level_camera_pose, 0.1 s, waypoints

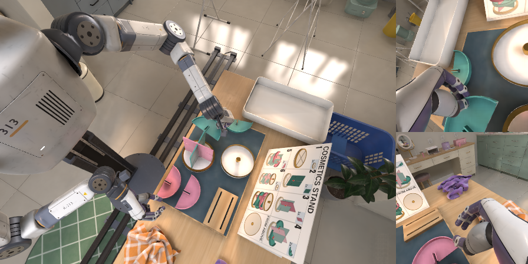R -153 759 57, 69 71 16, 23 0 -97, 17, tips 15 31 124, 24 63 125, 6 63 125, -10 40 66, -21 39 59. L 94 826 409, -24 97 0, -90 -22 -37, 0, tips 14 -40 124, 23 -54 125, 6 -55 125, -10 -43 56, -22 -41 51. Camera 922, -1 91 42, 100 1 0
R462690264569571516523500403017t500500500i500500500m500500500r500500500l500500500 L524707352476597500410478463000t500500500i500500500m500500500r500500500l500500500

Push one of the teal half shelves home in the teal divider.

R461690264569571517523500403017t500499500 L524708348476597496420478445000t502488496i499505498m500506497l501501501
